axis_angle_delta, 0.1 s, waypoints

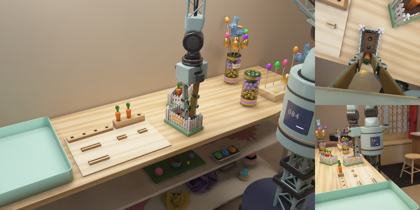R 475 -314 856, 0 0 -100, -99 -17 0, 33. Base. Camera 1193 645 1543, -43 -76 -48, -87 50 0

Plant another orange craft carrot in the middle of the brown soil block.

position: 0.0 0.0 0.3; rotation: 0.12 -0.96 -0.25 0.1
base: 0.0 0.0 0.0
